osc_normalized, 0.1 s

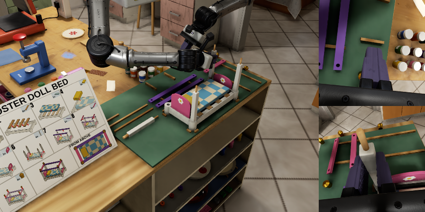R 509 6 163, -13 93 -34, 99 14 0, 16. L 374 -36 151, -9 -60 -79, -97 -12 21, 0. Base. Camera 1293 -849 817, -63 46 -63, 59 81 1

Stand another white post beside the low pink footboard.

[0.000, 0.000, -0.015, 0.000, 0.000, 0.000, 1.00, 0.000, 0.000, 0.000, 0.000, 0.000, 0.000, 1.00, 0.000, 0.000, 0.000]
